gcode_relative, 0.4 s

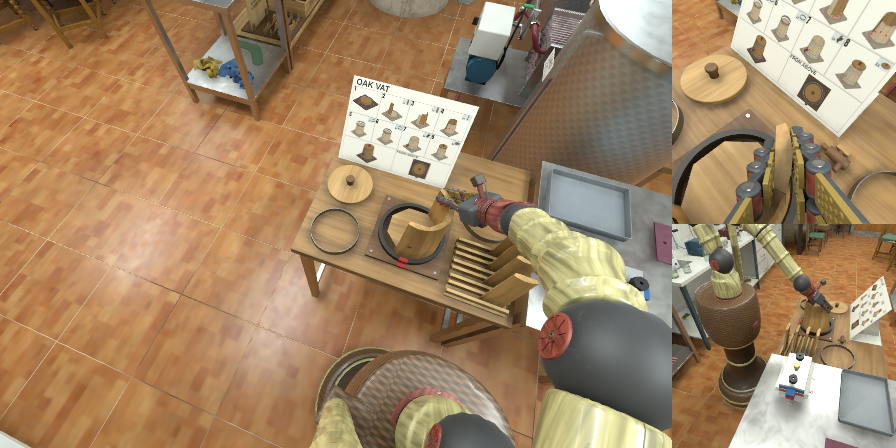R 599 202 978, 41 56 -72, 85 -52 9, 14. Base. Camera 29 226 1762, 37 23 -90, 53 -85 0

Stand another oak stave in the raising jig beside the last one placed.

G91 G1 X0.0 Y0.0 Z0.0 A0.3 B0.1 C0.0 S26.8
